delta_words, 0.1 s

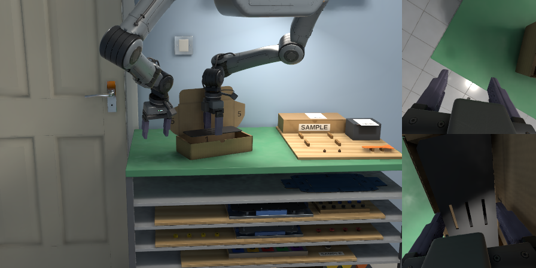R 48 498 1965, 0 100 0, -42 0 91, 89. L -164 462 1765, -13 95 28, 90 0 43, 70. Base. Camera 1442, 0 25 97, 100 0 0

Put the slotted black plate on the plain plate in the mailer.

R down 8 away 1 close 5 L left 1 B500500500
